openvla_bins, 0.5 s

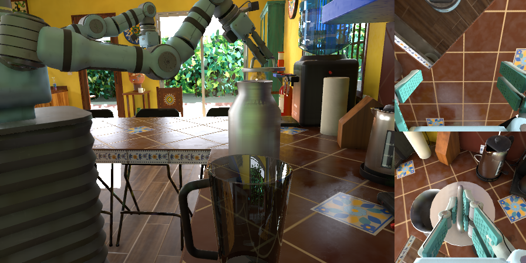R 198 -229 874, 68 61 41, 29 30 -91, 9. L -198 -269 1228, 4 97 24, -61 -17 77, 120. Camera 1289, -4 -97 -23

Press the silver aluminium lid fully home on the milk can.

123 127 181 128 128 128 0 128 128 128 128 128 128 255
